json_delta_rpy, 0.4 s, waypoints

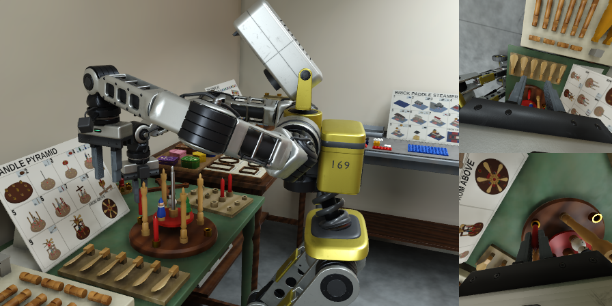R 517 12 112, 0 0 -100, -71 -71 0, 13. L 445 341 309, 0 0 -100, 98 -18 0, 36. Base. Camera -2 1178 642, 19 -94 -29, -98 -21 2

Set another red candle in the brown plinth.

{"right": {"position": {"x": 0.2, "y": -0.1, "z": -3.6}, "rotation": {"roll": 0.0, "pitch": -0.1, "yaw": 0.0}, "grip": 0.00}, "left": {"position": {"x": -0.2, "y": -0.2, "z": 0.1}}, "base": {"forward": -0.1, "left": 0.0, "turn_left": 0.0}}
